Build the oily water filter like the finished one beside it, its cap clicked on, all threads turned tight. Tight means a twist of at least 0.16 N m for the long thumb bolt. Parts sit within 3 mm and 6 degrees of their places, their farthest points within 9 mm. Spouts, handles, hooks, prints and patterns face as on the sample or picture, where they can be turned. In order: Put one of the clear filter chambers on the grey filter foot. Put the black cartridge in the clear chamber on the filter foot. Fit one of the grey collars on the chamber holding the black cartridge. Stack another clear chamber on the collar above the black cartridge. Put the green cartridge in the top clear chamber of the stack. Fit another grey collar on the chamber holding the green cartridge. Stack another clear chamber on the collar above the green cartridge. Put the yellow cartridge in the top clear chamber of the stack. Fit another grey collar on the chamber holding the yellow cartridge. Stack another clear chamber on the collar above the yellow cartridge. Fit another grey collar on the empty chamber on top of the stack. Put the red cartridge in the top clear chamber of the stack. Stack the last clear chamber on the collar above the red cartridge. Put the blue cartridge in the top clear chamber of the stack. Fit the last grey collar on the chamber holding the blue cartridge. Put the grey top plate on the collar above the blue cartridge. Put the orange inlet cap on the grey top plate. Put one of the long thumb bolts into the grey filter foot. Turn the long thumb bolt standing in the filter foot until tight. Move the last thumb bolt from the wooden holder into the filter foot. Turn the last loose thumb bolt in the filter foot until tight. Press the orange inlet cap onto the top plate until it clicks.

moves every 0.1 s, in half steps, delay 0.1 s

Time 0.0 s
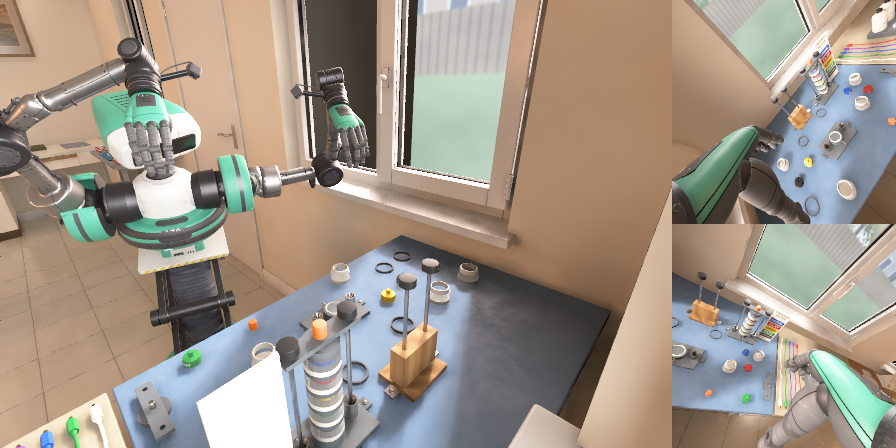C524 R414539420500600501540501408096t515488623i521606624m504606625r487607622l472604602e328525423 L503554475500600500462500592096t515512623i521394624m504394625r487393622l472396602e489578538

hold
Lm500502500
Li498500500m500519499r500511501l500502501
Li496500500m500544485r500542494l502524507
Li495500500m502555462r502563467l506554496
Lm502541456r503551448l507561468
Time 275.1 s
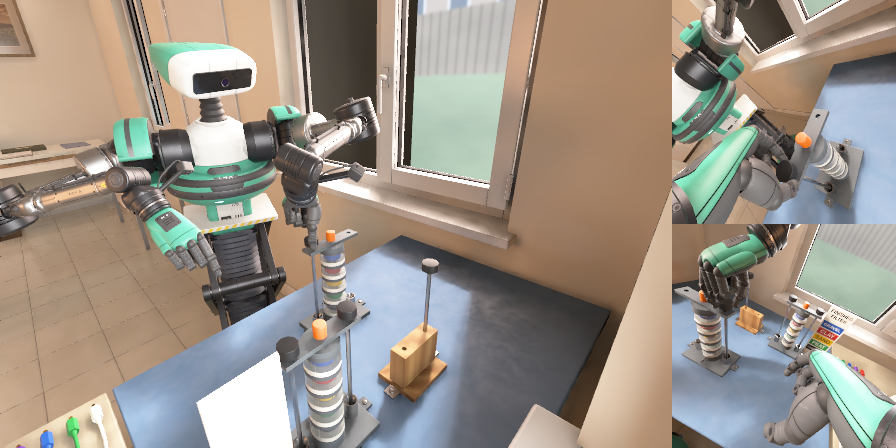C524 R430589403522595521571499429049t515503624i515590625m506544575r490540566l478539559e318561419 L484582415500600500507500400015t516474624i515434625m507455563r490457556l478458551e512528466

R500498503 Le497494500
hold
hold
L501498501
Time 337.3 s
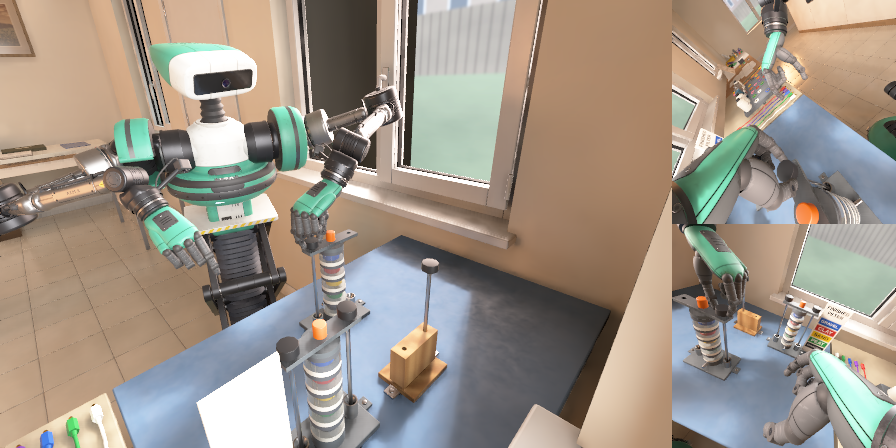C524 R429589404525594522568499427049t515503624i515590625m506544575r490540566l478539559e317561420 L485583415500600500583500555013t517472624i515433625m507456571r490459562l479461557e533525505

L497500500500562500500i506534485m500500497r500500497
L497500503500542500500t496467486m500500497r499500497l500500498
hold
Lt492467486m500500497r500499497l500500498
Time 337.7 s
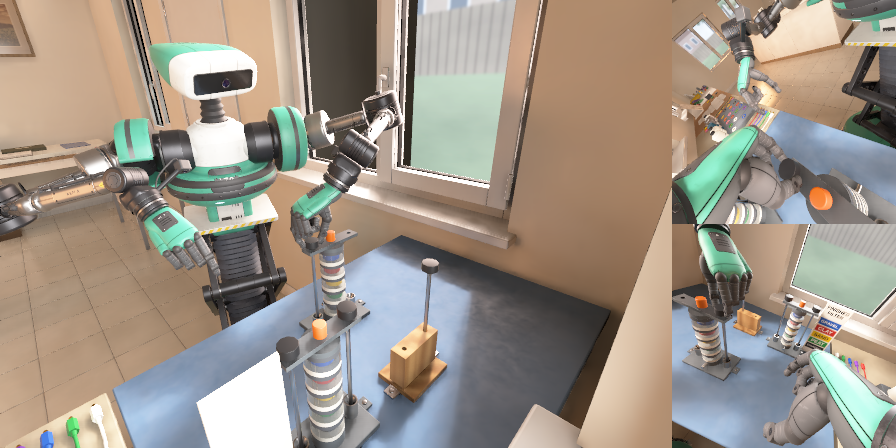C524 R429589403525594523568500427049t515503624i515590625m506544575r490540566l478539559e317561420 L485583415500600499597500524012t524472624i515433625m507456567r490459559l479460554e532527497

hold
Lt491467487m500500497l500499499
hold
Lm500499498r499499499l500499499
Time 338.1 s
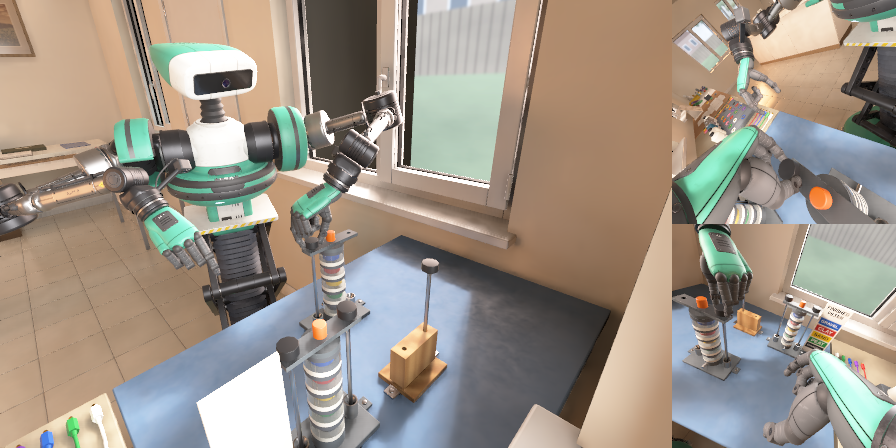C524 R429589403525594523568500427049t515503624i515590625m506544575r490540566l478539559e317561420 L485583415500600499597500524012t523472624i515433625m507456564r490459557l478459552e532527497

hold
Lt491467486i506534484r499498499l500499499
hold
Lt497476492i505527490r500499500
Lt497491498i502510498r500501500
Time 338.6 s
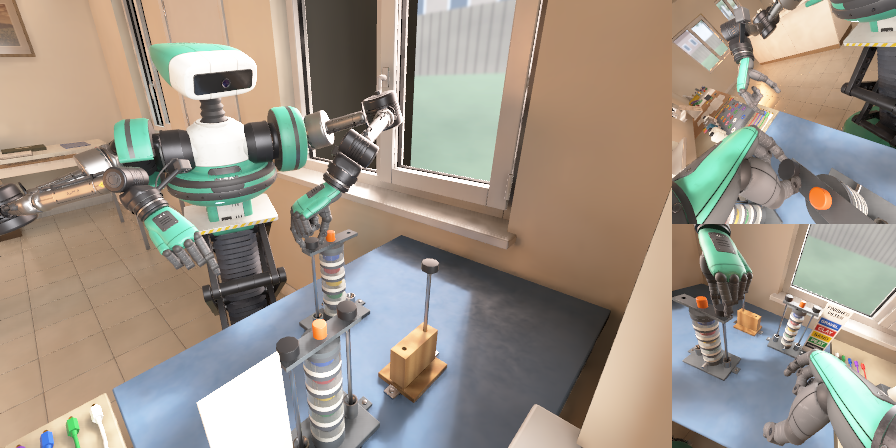C524 R429589404525594523568500427049t515503624i515590625m506544575r490540566l478539559e317561420 L485583415500600500597500524013t522472624i515433625m507455562r490457556l478458551e532527497

Lt500501500i500499500l500501500
hold
Lt500501500i500498500
Lt500501500i500498500
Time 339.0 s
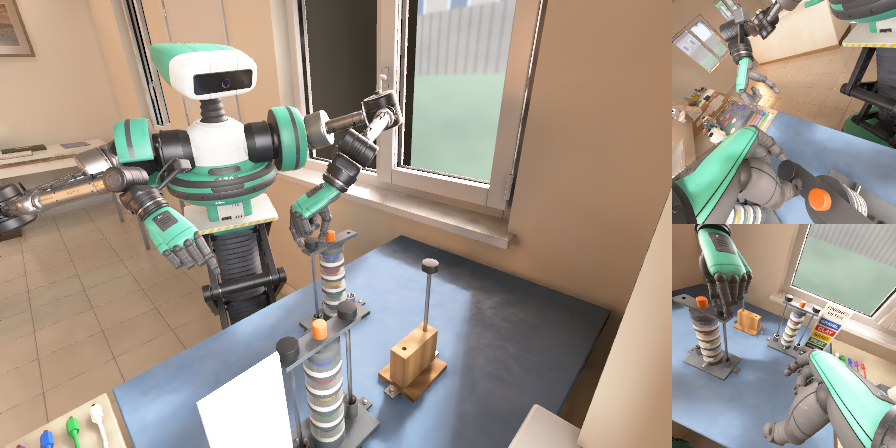C524 R429589404525594522568500427049t515503624i515590625m506544575r490540566l478539559e317561420 L485583415500600500597500523017t522475624i515431625m507455562r490458556l478459551e532527496

L500496500500498500500t499506500i500495500m500501502r500500502l501500501
L503472497t496510500i500492500m500501506r500501504l501501503
L512448495500492500500t495508500i500495500r500502507l501502506
L541442479500474500500t495504500m500500506
L574454463500454500500t497500500m499500506r500500504l500500502
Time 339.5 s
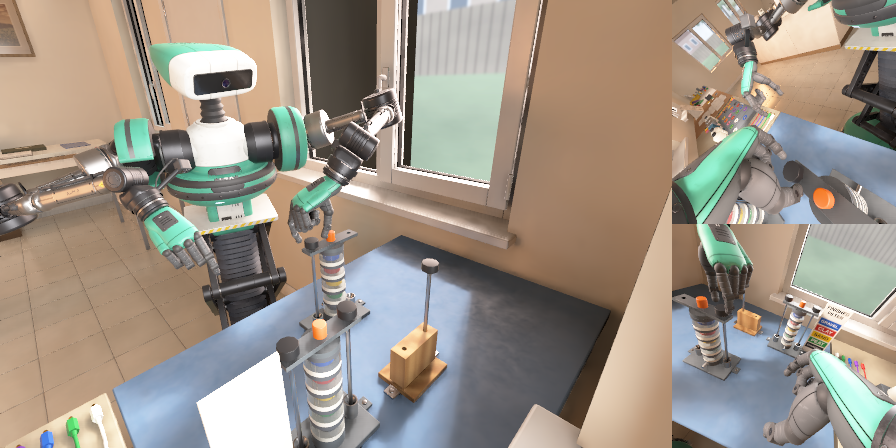C524 R429589404525594523568500427049t515503624i515590625m506544575r490540566l478539559e317561420 L486578415500600500597500525028t519483625i515424625m507456567r490459560l478460554e531526497

L598478450500442500500t498499500r500499503l501500502
L605496446500436500500m500500503r500500502
L606506445500434500500m500500502r500500502
L606506447499434499500l500500502
